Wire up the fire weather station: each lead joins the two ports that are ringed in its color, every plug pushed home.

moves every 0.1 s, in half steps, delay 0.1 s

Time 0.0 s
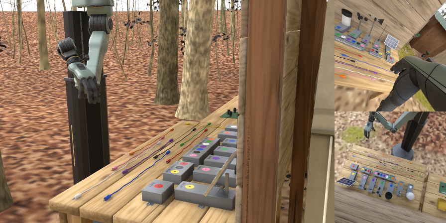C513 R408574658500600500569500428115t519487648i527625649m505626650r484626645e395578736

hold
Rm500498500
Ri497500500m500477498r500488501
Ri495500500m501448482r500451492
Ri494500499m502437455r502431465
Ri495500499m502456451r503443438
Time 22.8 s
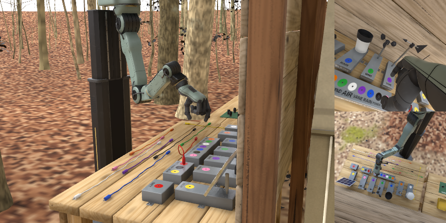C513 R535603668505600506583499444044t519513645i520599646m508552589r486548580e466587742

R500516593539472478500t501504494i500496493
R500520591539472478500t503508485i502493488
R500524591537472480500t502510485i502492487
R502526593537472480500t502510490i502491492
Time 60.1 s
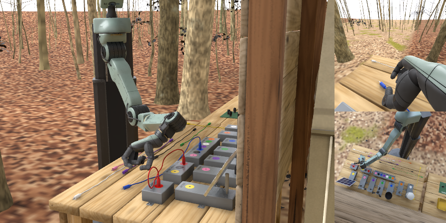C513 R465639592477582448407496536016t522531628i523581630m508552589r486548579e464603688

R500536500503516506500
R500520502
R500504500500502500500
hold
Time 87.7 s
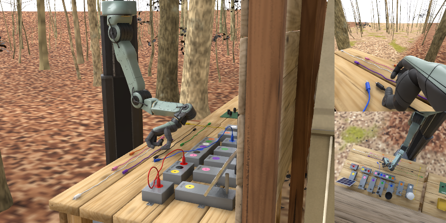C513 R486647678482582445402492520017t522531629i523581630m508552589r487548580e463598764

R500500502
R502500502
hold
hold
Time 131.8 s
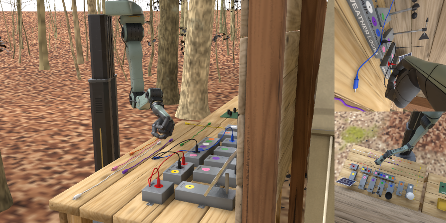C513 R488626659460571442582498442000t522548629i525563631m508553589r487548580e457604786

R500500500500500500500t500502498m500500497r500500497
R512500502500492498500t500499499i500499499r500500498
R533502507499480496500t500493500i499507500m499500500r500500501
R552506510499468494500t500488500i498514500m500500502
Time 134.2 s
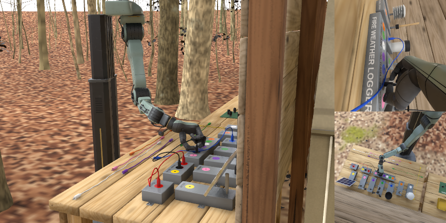C513 R535639657537567436592481534005t522538629i524573631m508553589r487548580e463594762

Ri500495500
Rt500497500i501495500
Ri501495500
Rt500501499i500499499
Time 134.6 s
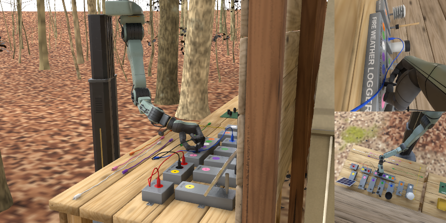C513 R535638657537567436592481534003t522538629i525567631m508553589r487548580e463594762

Rt501509497i501494496m500500498r500500498
Rt501515494i502489492m500499496r500500496
Ri502488493
Rt501513495i502489494m500500496r500500496
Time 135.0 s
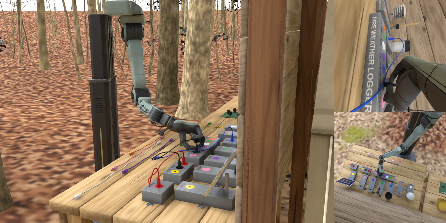C513 R535639657537567436592481534001t522539628i525566631m508552587r487548578e463594762

Rt502514494i503487493m500500496r500500497
Rt502516492i503486491m500500496r500500497
Rt502517491i502484489m500500496r500501497
Rt502518491i499483488m500500496r500501497
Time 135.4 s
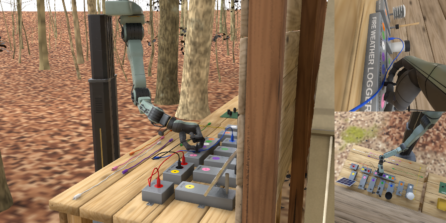C513 R535639657537567436592481534000t521540628i528566632m508552582r487548573e463594762

Rm500500496r500501497
Rt503518491m500501497r500501497
hold
R502500500
R502498500t503518491i502482487m500501499r500502499
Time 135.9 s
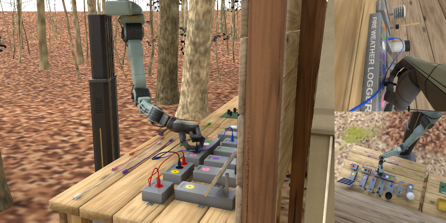C513 R534638657537568436592481534001t522540628i526566632m508554576r487551568e463594762

R502496500
R502494500
R502492500500500498500
hold
R502492500
hold
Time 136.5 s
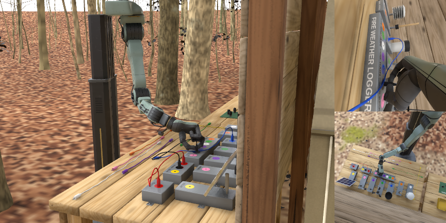C513 R534638657537567436592481534001t522540629i526566632m508554576r487552567e463594762

hold
hold
hold
hold
hold
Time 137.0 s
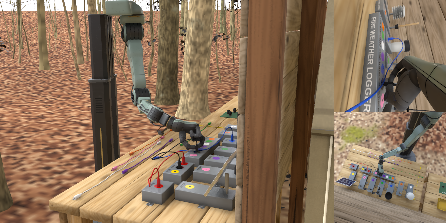C513 R534638656537567436592481534001t523540629i526566632m508554576r487552567e463594762

hold
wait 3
R504496501
R504494501
R502492502
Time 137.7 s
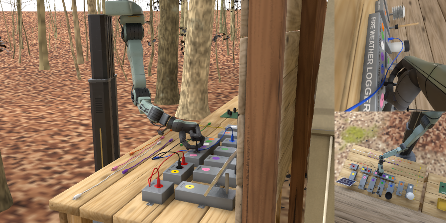C513 R534637656537567436592481534001t523540629i526566632m508554576r487552567e463594762

hold
R502496502
R502498500
hold
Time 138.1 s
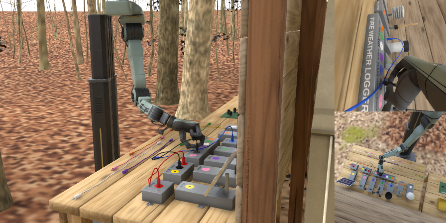C513 R535636657538567436592481534001t523540629i526566632m508554576r487552567e463594762

hold
R498498500498500500500
R499496504489498506500t503515492i503485489
R499496506476498514500t503514493i502486490
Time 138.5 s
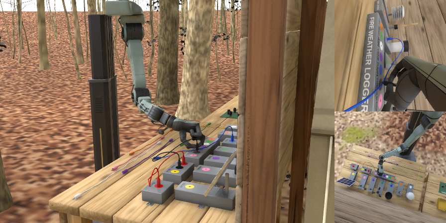C513 R535636657538567436592481534001t523540629i526566632m508554576r487552567e463594762

R499498508470498517500t503512494i503488491
R497496509472498514500t502512495i503488492
R499498506483500509500t502511495i501489492
hold
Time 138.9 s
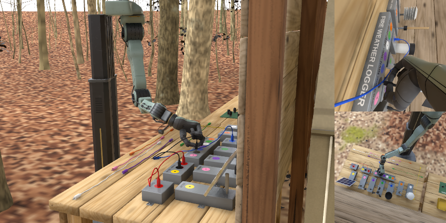C513 R534635658532557425593498538001t523540629i528566631m508554576r487552567e463597768

Rt502510495i500489493
Ri502490494
hold
Rt501510496
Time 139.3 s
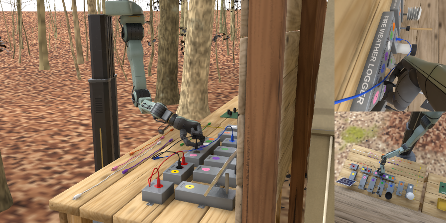C513 R534635658531556423593500537001t524540629i525566631m508554576r487552567e463598769

hold
R500500498498500502500
R503500495493498509500
R505500495494498511500
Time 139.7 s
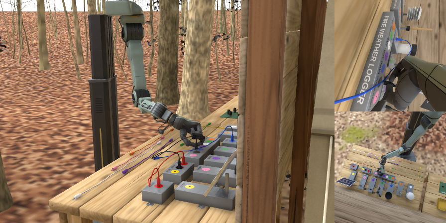C513 R534635658531556423593501537001t524540629i525566631m508554576r487552567e463598769

R504502497
R502506500
R500508500
R500508500
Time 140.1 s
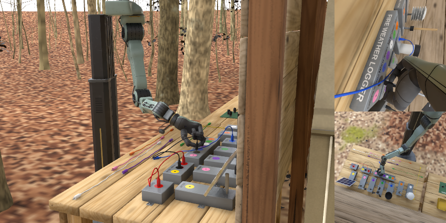C513 R535636657529555422592506538001t524540629i525566631m508554576r487552567e464597769

R500508500
R500506502
hold
hold
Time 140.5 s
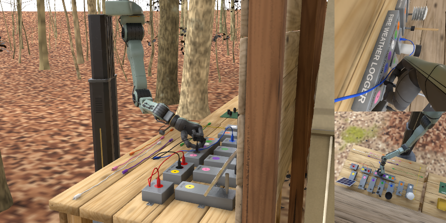C513 R535637657529555422592506538001t523540629i525566631m508554576r487552567e464597769

Ri502491494
R500502500
hold
Rt501509496
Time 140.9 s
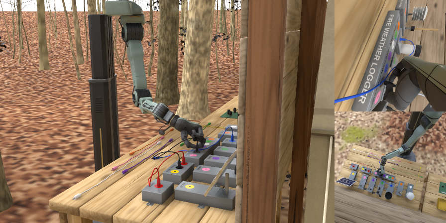C513 R535637657529555422592506538001t523540629i525566631m508554576r487552567e464597769

hold
Rt501508496i502492495
R500502500t500507497i501493496
R500504500498500500500t500504499i500496498
Rt500501500i500499500
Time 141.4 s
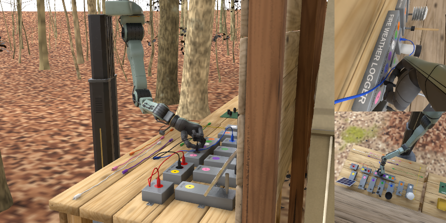C513 R535637657529555422592506538001t523540629i525567631m508554576r487552567e464597769

Rt500499500i500501500
hold
Rt501498500i500501500
Ri500502500
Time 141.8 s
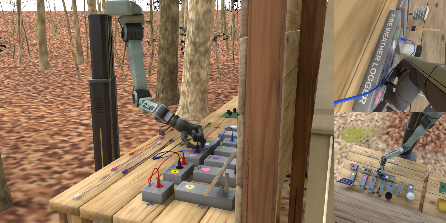C513 R535638657528555421592507538002t523539629i524568631m508554576r487552567e464598769

Rt500495500i499505500
Rt500493501i499510499m500499506r500498505
Rt499491501i499511499m500499507r500497508
Rt499490501i499511500m500500507r500497508
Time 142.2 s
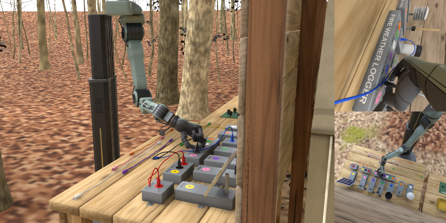C513 R535638657528554421592507538010t523534629i524573631m508553577r487551569e464598769

Rt499493499i499508500m500500507r500499506
Rt499497499i499505500m500499506r500500504
Rt500501499r500500503
Rm499500502
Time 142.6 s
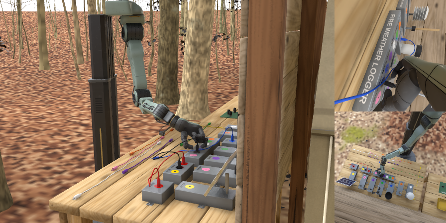C513 R535638657529554421592507538025t522525629i522585631m508553587r487549578e464598769

hold
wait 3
R497498505
R494494513
R489488522
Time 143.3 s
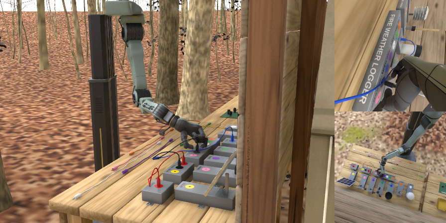C513 R535638657529554421592507538023t522527629i522586631m507552589r487549580e463598769

R487484530
R487484532
R487484532
R490488524
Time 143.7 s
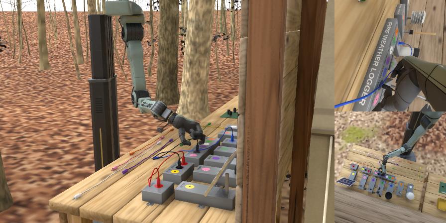C513 R532635663529554421592507538023t522527629i522586631m507552589r487549580e461600775

R496494511
hold
hold
hold
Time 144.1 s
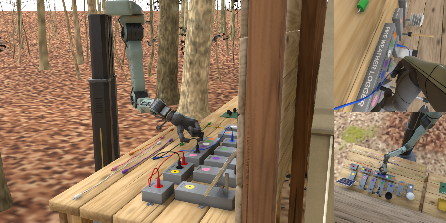C513 R531633666528554421592507538023t522527629i522586631m507552589r487549580e460601779

hold
R500478502502512500500t500503500i501497500
R500454502504524497500t500505500i501495500
R498438502503534495500i501495500
R494428501503540495500i500495500
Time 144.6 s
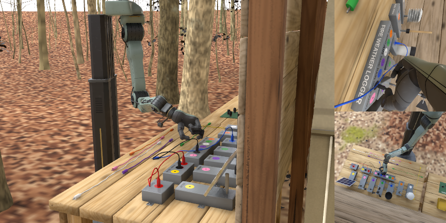C513 R531628666522555420595505530019t523529629i523583631m507552589r487549580e460602780

R492422501503542495500t500502500i500497500
R488418500503544495500
R482416499505546495500t500498500i500499500
R475414498505548495500t500501499i501497499m501500498r500500498
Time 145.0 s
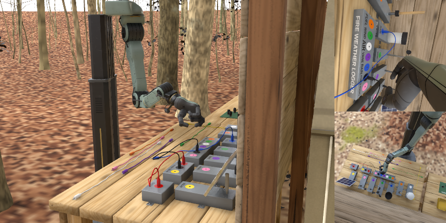C513 R528612667498557418600502499014t523533629i523579631m507552589r487549580e462602783

R465414497505550495500t500502500i500500499m501500500r499500500
R455418497505552495500t500502499i500499499r499500500
R439436495505554495500t500501500i500501500r500500501
R426464495505554495500i500501501
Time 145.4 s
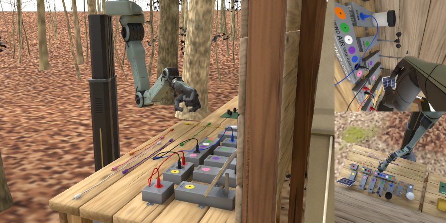C513 R519593666471561426593498462012t523534628i524578630m508552589r486549579e468600779

R424510496505554495500
R428548495505554495500
R440574493506554497500
R452588493506554497500
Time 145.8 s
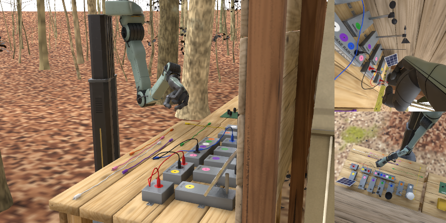C513 R502593667448566446570496428012t523534628i524579631m508552589r486549580e469600778

R463594494508552497500
R469596495508548497500
R471598496504534497500
R473600498502520500500
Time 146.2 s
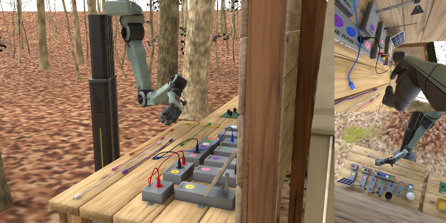C513 R492612666434570472537498407012t523534628i524579631m508552589r486549580e471599776

R476602500502508500500
R482596501
R488580502
R494560501
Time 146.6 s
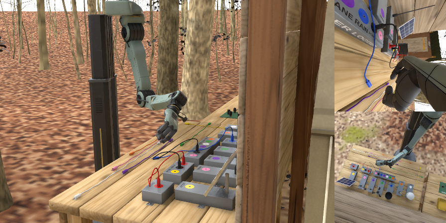C513 R487634666432570479528498404012t523534628i524579631m508552589r486549580e469600779

R498532500
hold
hold
hold
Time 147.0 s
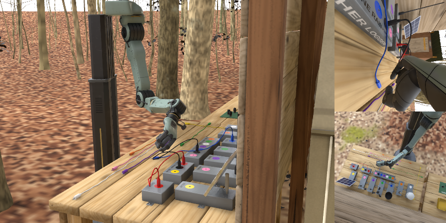C513 R486642666432570479528498404012t523534628i524579631m508552589r486549580e468601780

R498512500
R498524500500502500500
R498536498500504500500
R498544498
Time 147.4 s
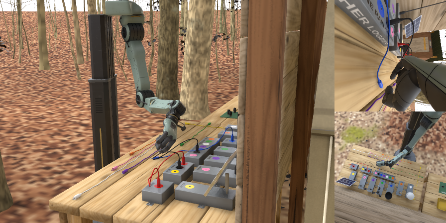C513 R486645667432571479528498404012t523534628i524579631m508552589r486549580e468601780

R496540499
R494526499
R494516499
R496512499t500501500i500498500
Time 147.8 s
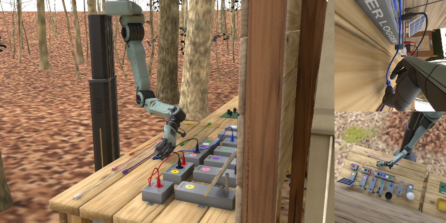C513 R485652666432571480526498404012t523534628i524579631m508552589r486549580e468600779

Rt499505500i500495500
R500506500
Rt500503500i500495500
Ri501495500
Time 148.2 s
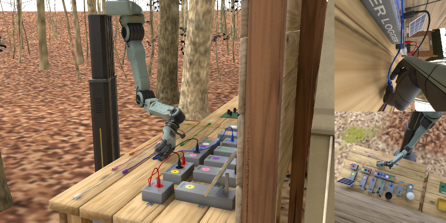C513 R485654665432571480527498404007t522538628i524576631m508552589r486549580e468600778

R499508504t501501500i501495500
Rt501502500i501495500
Rt500502500i501495500
Rt500503500i501495500
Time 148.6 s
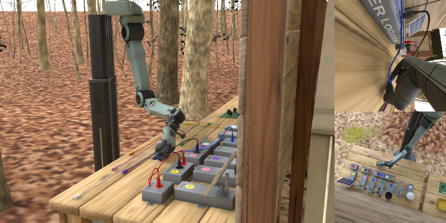C513 R485653665432571479527497404004t522539628i524572631m508552589r486549580e468600778

Rt500504500i501494500
R497508505t500499500i500497500
R497502505t500502499i500496498r500500499
R497494505t501506497i501493496m500500496r500500496
